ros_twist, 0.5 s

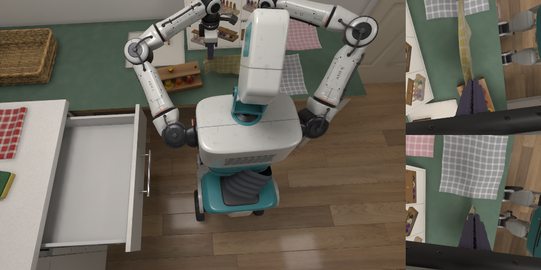R 422 -114 181, 0 1 -100, -100 7 0, 2. L 435 80 180, 0 -1 -100, -100 6 0, 2. Base. Camera -300 164 1002, 40 -2 -92, -9 -100 -2

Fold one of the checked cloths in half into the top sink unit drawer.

right_twist: {linear: {x: 0.001, y: 0.000, z: 0.099}, angular: {x: 0.00, y: 0.00, z: 0.00}}
right_gripper: {position: 0.000}
left_twist: {linear: {x: 0.001, y: -0.001, z: 0.098}, angular: {x: 0.00, y: 0.00, z: 0.00}}
left_gripper: {position: 0.000}
cmd_vel: {linear: {x: 0.000, y: 0.000}, angular: {z: 0.000}}
